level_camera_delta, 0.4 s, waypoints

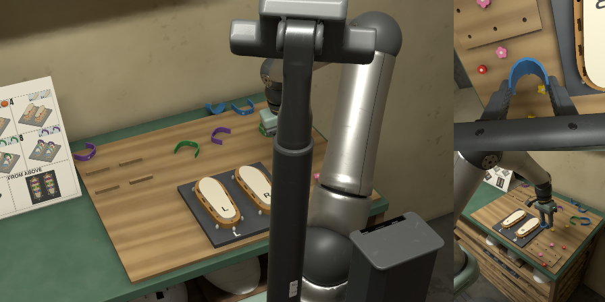R 148 1029 1369, 18 98 6, -95 19 -25, 46. Base. Camera 1141, 0 61 80, 100 1 0

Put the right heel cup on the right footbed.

R478472457435535502491
